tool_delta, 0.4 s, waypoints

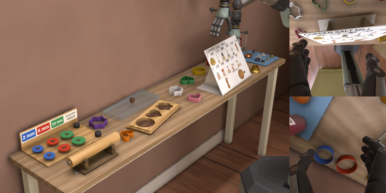R 612 953 2776, 0 100 0, 1 0 -100, 109, tips 0 -64 146, 23 62 147, 0 63 147, -23 63 147. L 456 716 2393, 0 100 0, 73 0 68, 126, tips 0 76 145, 23 -74 147, 0 -74 147, -23 -74 147. Base. Camera 1879, 0 43 90, 100 0 0

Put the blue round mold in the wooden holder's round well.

R497497503500500500501t500501500i500500500m500499500r500499500 L506500502500499500500 B550506499
